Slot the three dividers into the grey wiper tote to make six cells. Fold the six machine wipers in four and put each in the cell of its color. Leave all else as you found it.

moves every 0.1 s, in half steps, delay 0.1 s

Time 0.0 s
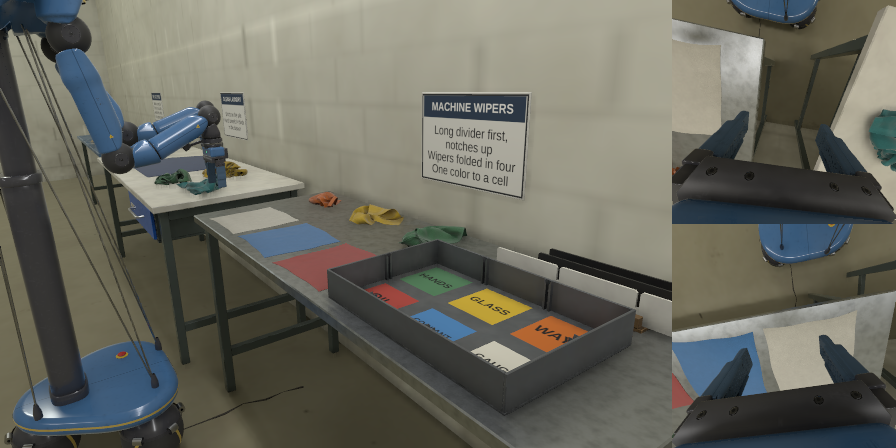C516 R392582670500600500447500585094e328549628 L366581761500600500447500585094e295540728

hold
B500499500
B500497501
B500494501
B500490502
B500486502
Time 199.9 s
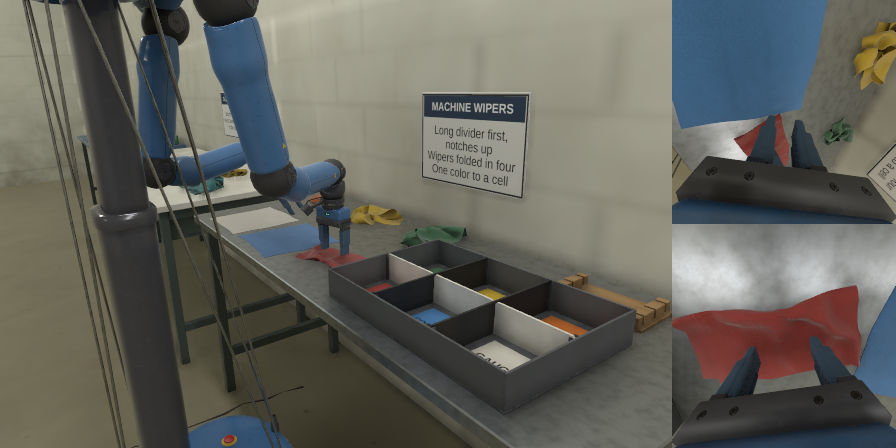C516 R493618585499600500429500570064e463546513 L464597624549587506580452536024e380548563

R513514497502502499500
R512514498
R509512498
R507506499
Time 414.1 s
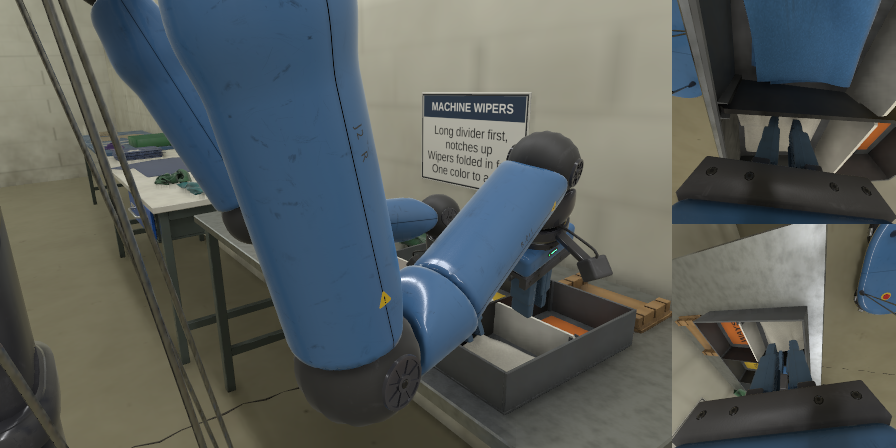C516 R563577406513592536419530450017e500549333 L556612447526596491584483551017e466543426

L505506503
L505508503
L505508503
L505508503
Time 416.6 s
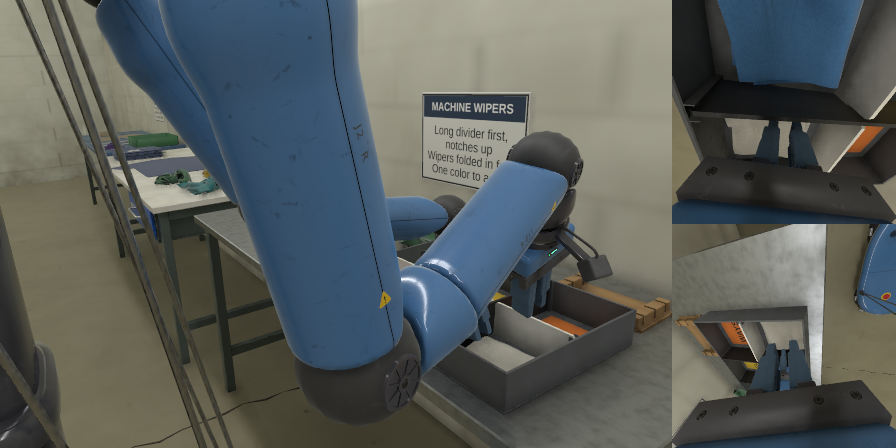C516 R563577406513592536419530450017e500549333 L560611451525596491584483551017e471541428

L484448503
L481446505
L475450507500498500500
L472454510500494497500
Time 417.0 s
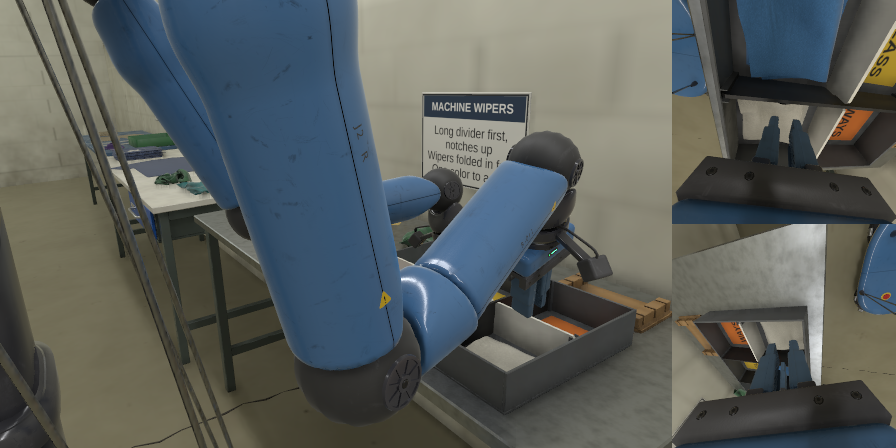C516 R563577406513592536419530450017e500549333 L555599452525596492584482552017e466543427

L467458514500490497500
L465460518502486496500
L464464522501486494500
L462464523501486494500
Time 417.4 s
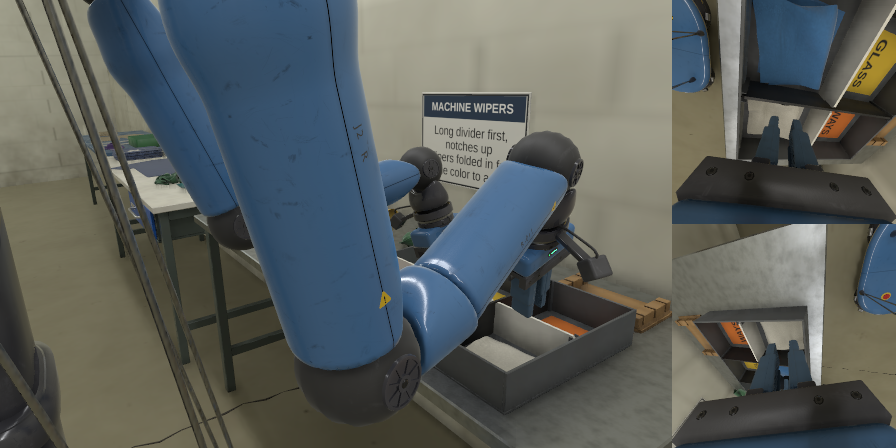C516 R563577406513592536419530450017e500549333 L548590455529595495578479559017e459546426

L463464525501484494500
L463466525502484496500
L465470521502488496500
L474474516502490496500
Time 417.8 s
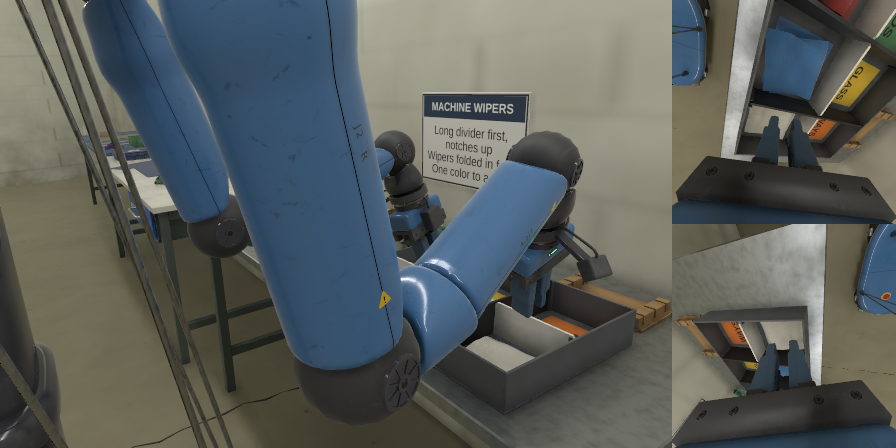C516 R563577406513592536419530450017e500549333 L540582461534594500570475567017e452548424

L479482512500492497500
L486486509500494500500
L494494505500498500500
L498498501
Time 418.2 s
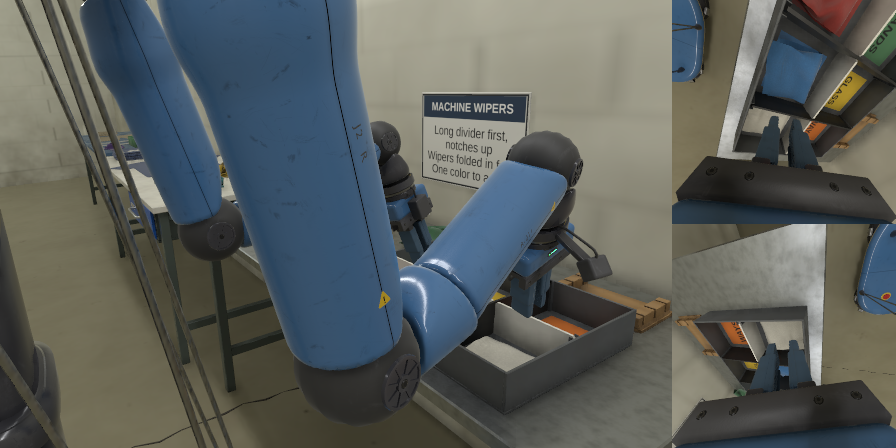C516 R563577406513592536419530450017e500549333 L537579463535594501567474570017e450548424

L500500500500500500500
hold
hold
B501503500
B503509500
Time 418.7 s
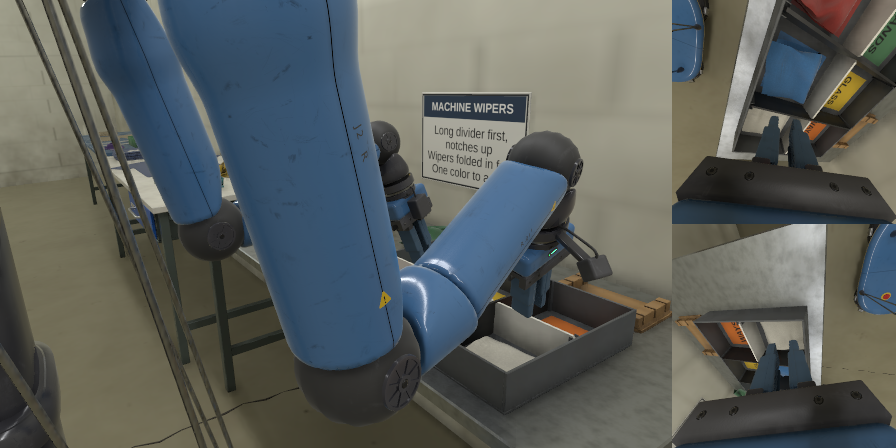C516 R563577406513592536419531450017e500549333 L537579463535594501567474570017e450548424

L498500501 B506516500
B508522501
B511528501
B513533501
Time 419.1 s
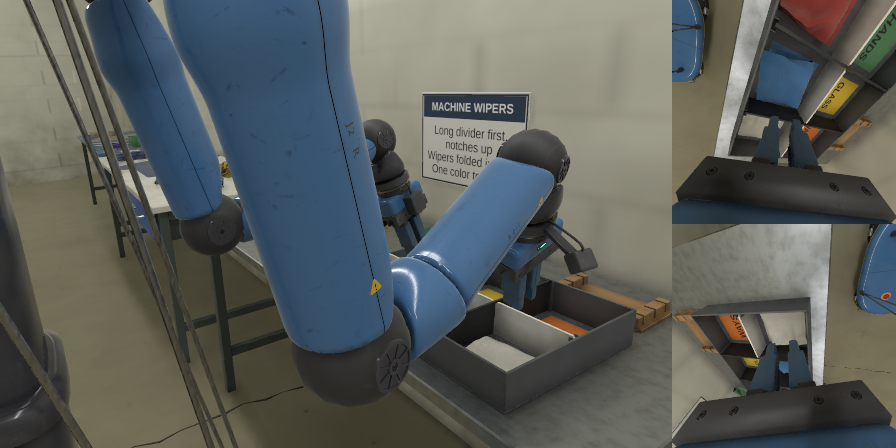C516 R561577415512592536419531450017e498549343 L535579472535594502567474570017e448548434

B515538501
B516543501
B518548501
B519552501
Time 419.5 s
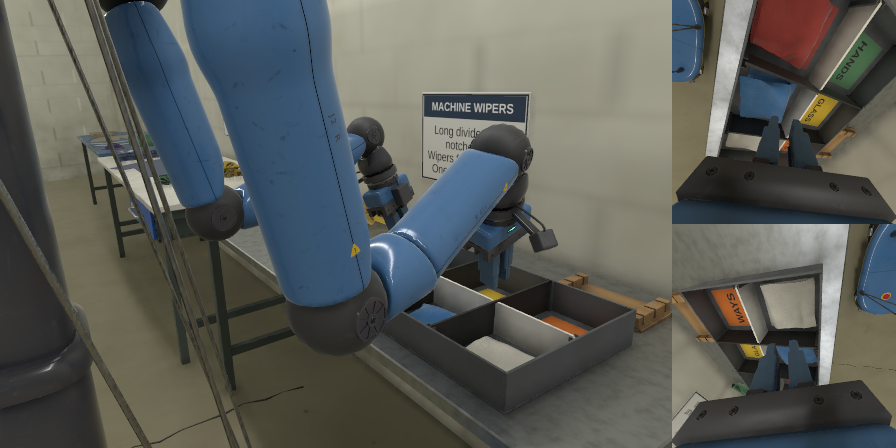C516 R558577436512592536419531450017e495549363 L531579493535594502566474570017e445548454

B521555502
B522558502
B523562502
B524564501
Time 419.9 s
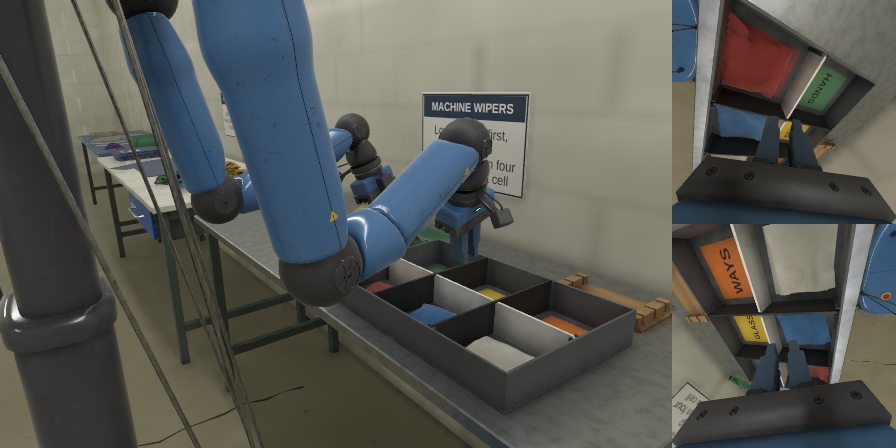C516 R552577464512592536420530449017e490549391 L525579521535594502566474571017e439548481

B524565501
B525566502
B525567502
B525567502
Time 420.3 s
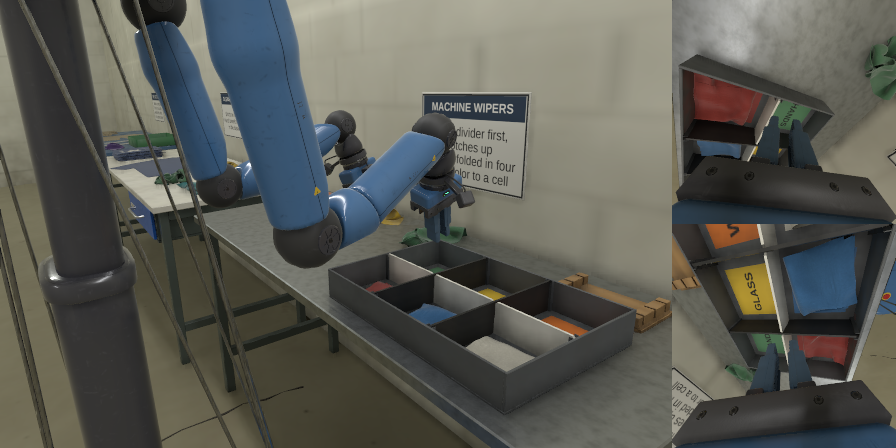C516 R546577496512592536420531449017e485549422 L519579552535594502566474571017e433548512

B524565502
B524564502
B523562501
B522559501
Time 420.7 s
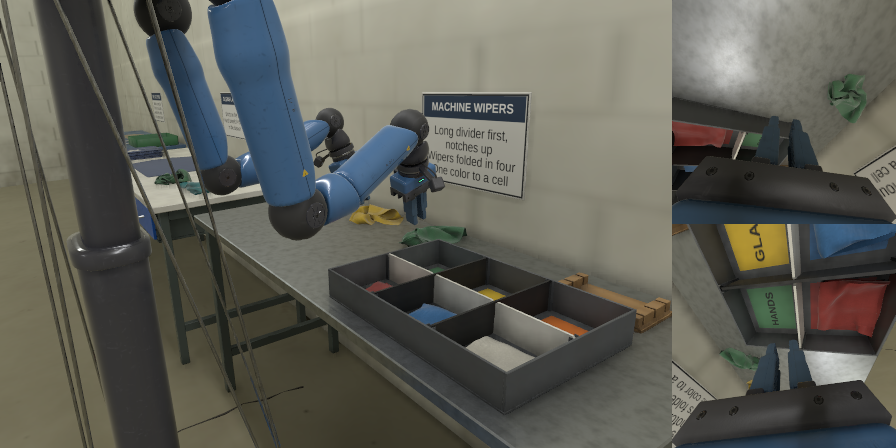C516 R540577527512593536420530448017e479549452 L513579583535594502565474571017e427548542

B521556502
B520553502
B519549501
B517544501
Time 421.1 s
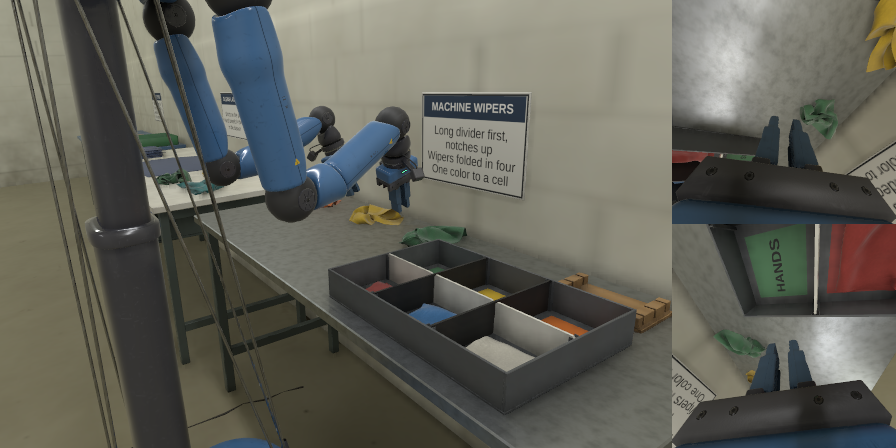C516 R535577552512593536420530448017e475549478 L508579609535594502565474572017e422548567

B515539501
B513534501
B511528501
B508522501
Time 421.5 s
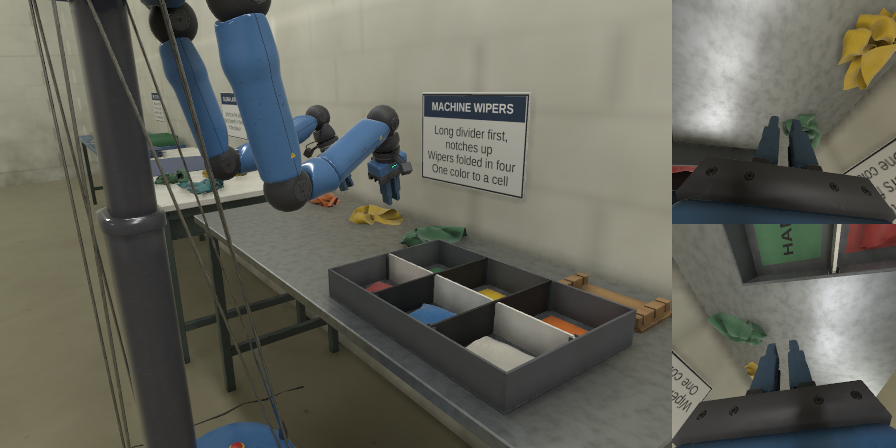C516 R532577569512593536420530448017e472549494 L504580625535594502565475572017e419548584

B506517500
B504511500
hold
hold
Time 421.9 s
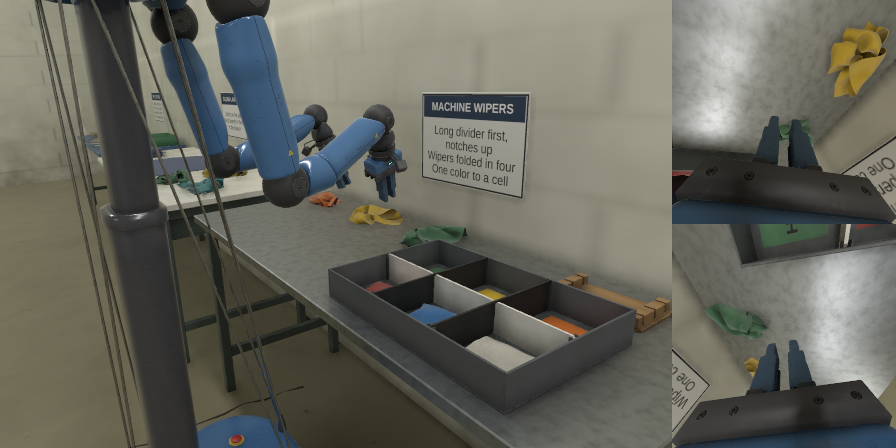C516 R531577575512593536420530447017e470549500 L503580631535594502565475572017e418548589

hold
hold
hold
hold
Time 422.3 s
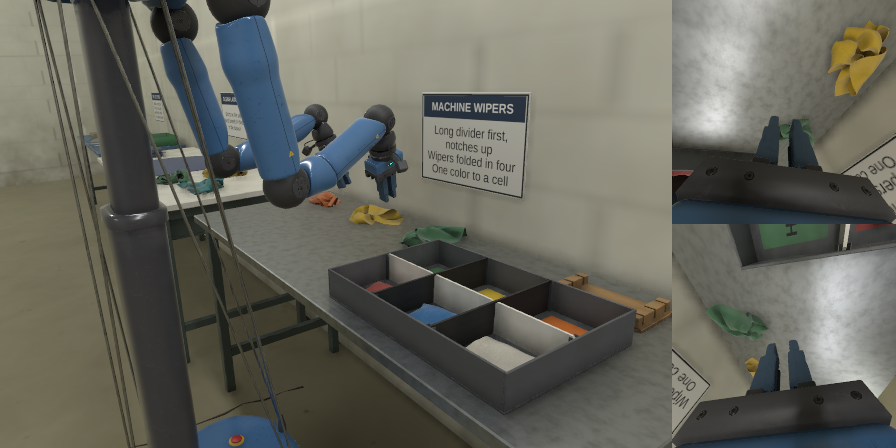C516 R531577573512592536420531448017e471549499 L503579630535594502565474572017e418548589

R497500500501500502519 L504504499500498500503
R497500493504502505500 L514508491501496502500
R493502485505502506500 L524512485501494502500
R492504481509504508500 L530516480501492502500
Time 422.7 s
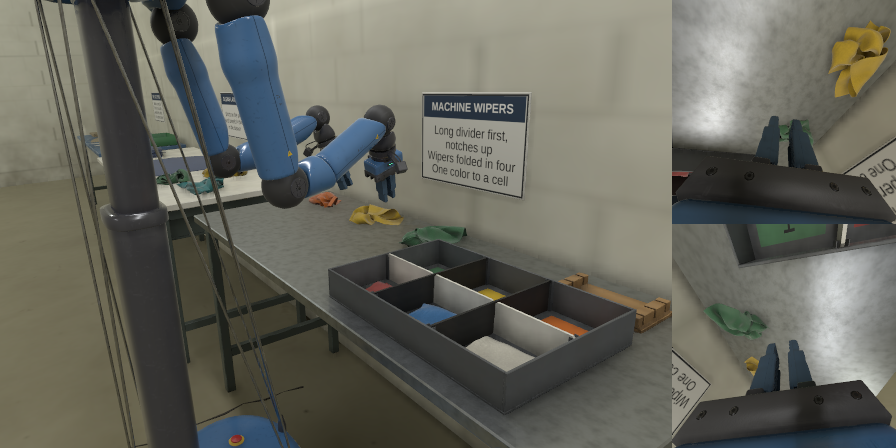C516 R530577573509592538419529449017e470549498 L506581629534594504563475574017e419548589

R491504476512504511500 L537520475501490504500
R490504475510504512500 L543524473501488504500
R488504476510504512500 L545526473503488503500
R488504476513504513500 L547526475503488503500
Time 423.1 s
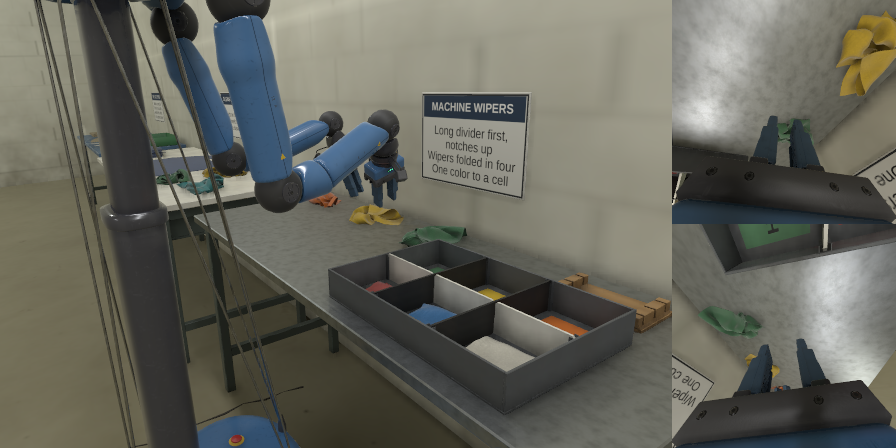C516 R528578567503589546415526454036e466550493 L515587623531595508557475578020e425547588

R487504474513506513500 L545526473500488503500
R487504474511506514500 L544526472500488503500
R488504476511504514500 L543528473503488503500
R489504480513504513500 L543530473503488503500
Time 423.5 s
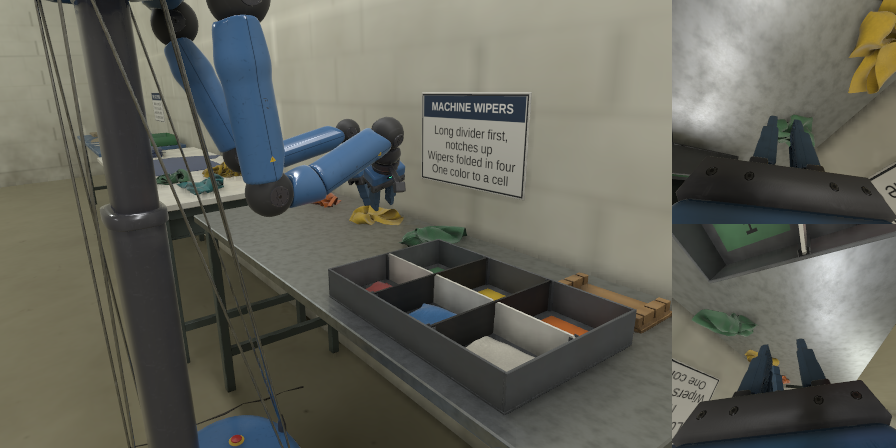C516 R525579562496584554411521460036e462551489 L525593617527596511550476583020e433544588

R489504483515504516500 L541532474
R490502488519504520500 L539536476
R490500490522504521500 L537538475
R489500493522504521500 L535540477
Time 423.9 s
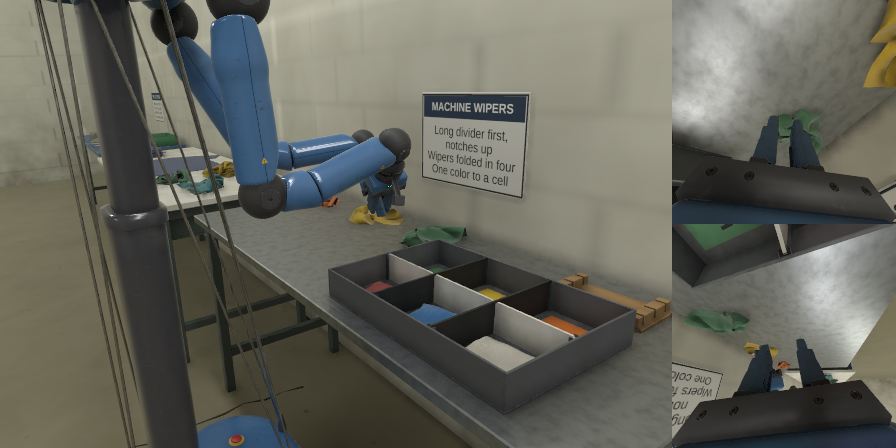C516 R523580559487574566407514466036e459551487 L534601611526596513548476585020e441541587

R491500495522506521500 L535540477
R491500495522506521500 L534538478
R492498493518504519500 L529534479
R493498495515502516500 L525528483
